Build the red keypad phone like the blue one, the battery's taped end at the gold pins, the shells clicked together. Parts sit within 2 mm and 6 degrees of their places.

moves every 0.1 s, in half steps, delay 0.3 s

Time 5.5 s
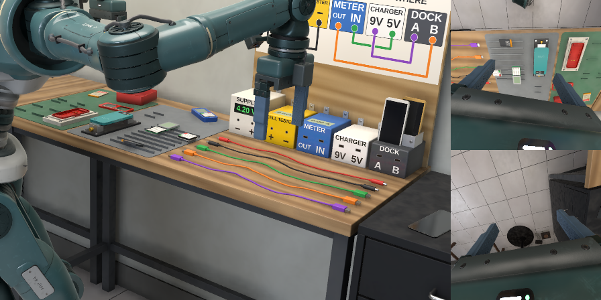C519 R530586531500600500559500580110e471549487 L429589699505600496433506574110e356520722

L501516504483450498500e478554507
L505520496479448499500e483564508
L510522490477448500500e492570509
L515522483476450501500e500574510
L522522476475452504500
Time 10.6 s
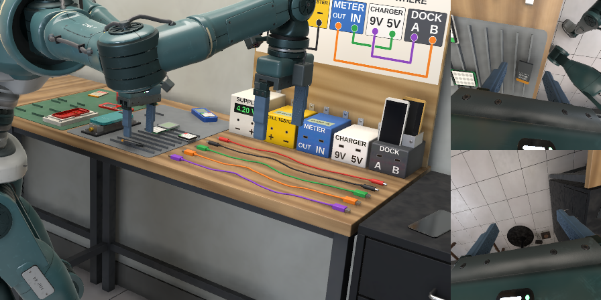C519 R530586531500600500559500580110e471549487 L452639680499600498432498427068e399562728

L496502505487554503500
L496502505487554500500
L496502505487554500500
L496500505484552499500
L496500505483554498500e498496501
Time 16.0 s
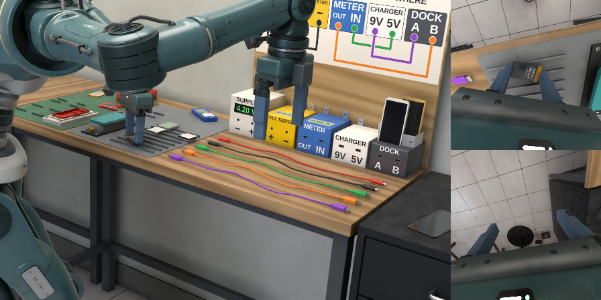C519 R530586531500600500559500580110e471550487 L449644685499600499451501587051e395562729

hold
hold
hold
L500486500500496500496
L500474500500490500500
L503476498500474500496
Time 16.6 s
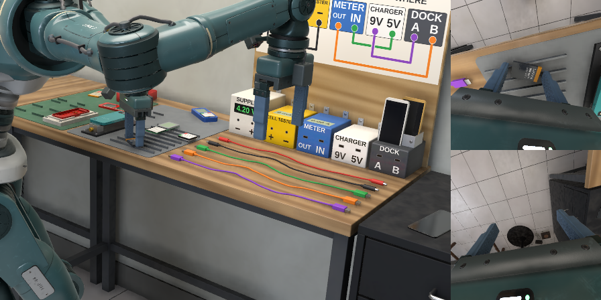C519 R530586532500600500559500580110e471550487 L449646685500600500452500588063e396563729

L504488495500456500500
L504492495498442501496
L504492495498432501500e506498498
L504492495501430502496e507496500
L504490492500430500500e503506498
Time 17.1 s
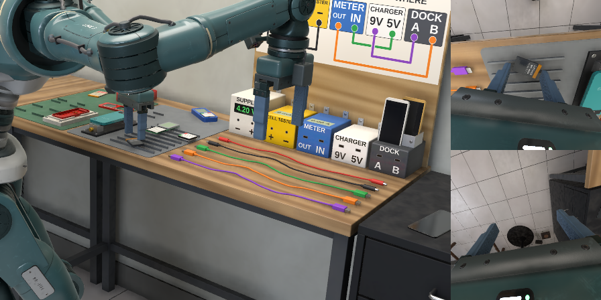C519 R530586531500600500559500580110e471550487 L449642684500600500436500577056e395562729

L504492492500430500500e502506499
L505492494500428500500
L505490494498428501500
L504490495498432501500
L504492495501440502500
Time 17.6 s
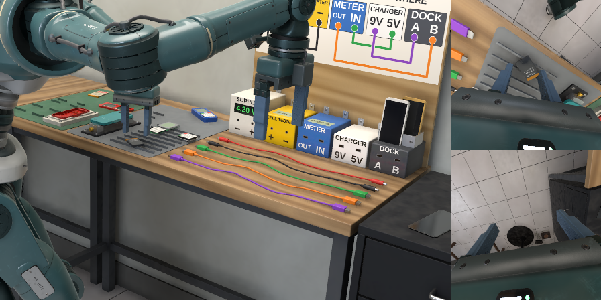C519 R530586532500600500559500580110e471549487 L450639682501600500402501522048e396562729

L504494495501450502500
L502496496500462500500
L500498497500476500500
L500500500500488500500
hold
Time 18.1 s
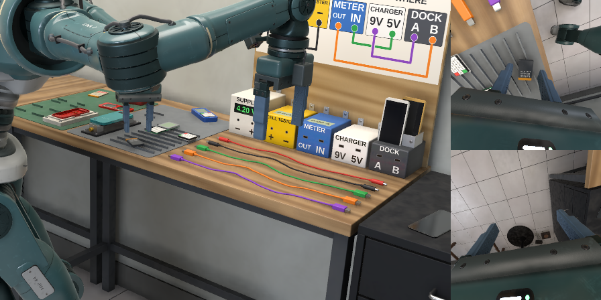C519 R530586531500600500559500580110e471549487 L452637681500600500407500463048e397564729

L500500500
hold
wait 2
L500514500500500500494
L502528499
L502532499
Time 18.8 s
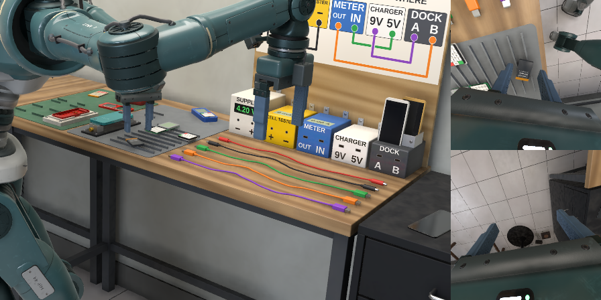C519 R530586531500600500559500580110e471549487 L452637680500600500412500453048e397564729

L500530500498500501500
L500526500
L500520500
L499512498
hold
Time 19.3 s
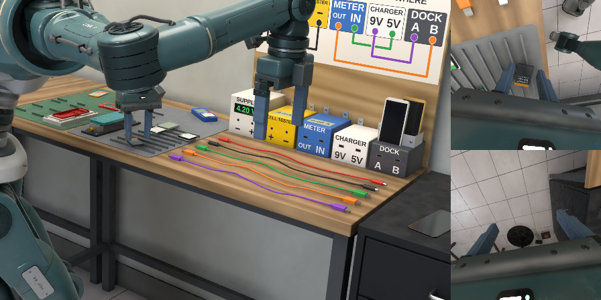C519 R530586531500600500559500580110e471549487 L452643680500600500412500453042e398567728

hold
L500500500500500500495
hold
L501500502500500500495
hold
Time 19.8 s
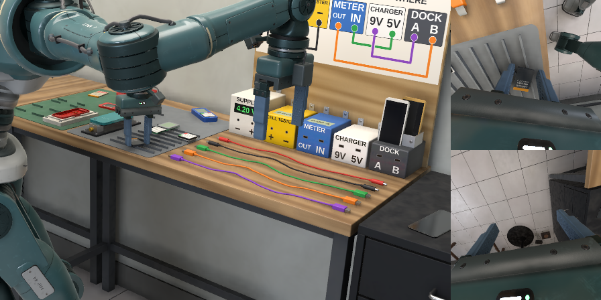C519 R530586531500600500559500580110e471549487 L452646680500600500412500453042e398569727

L500498500500500500495
hold
L500500500500500500495
hold
hold
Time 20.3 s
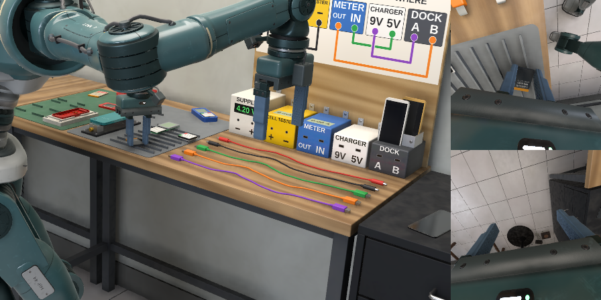C519 R530586532500600500559500580110e471549487 L452646680500600500412500453031e398569727

hold
L500482500
L500462500
L498442504500502500500e493468508
L491430514500506500500
L473442543500518500500
L453464574502534499500
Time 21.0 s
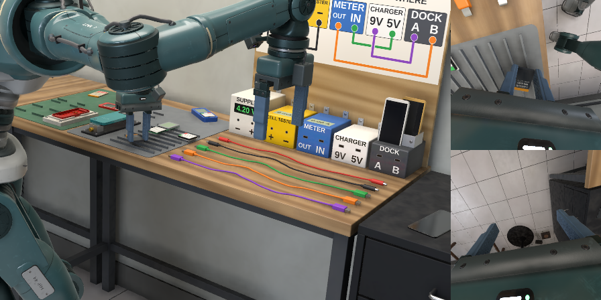C519 R530586532500600500559500580110e471549487 L452642680500600499412500453031e397567728

L438484587502542499500
L430496589501544502500
L426500587501546502500
L422502582500546500500
L413500577500548500500
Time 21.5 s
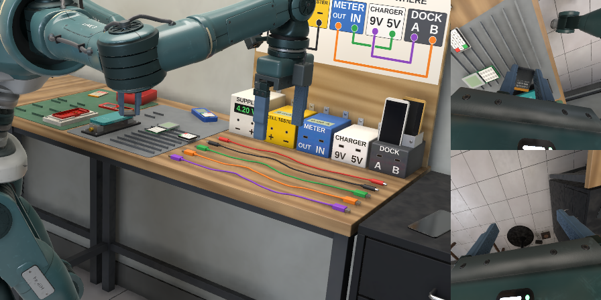C519 R530586532500600500559500580110e471549487 L442629694501600500404501473031e379558732

L409500572501548502500
L407500566503546500500
L405500560503546500500e406484453
L401498555500546500500e413486446
L404502546498542501500e426486446
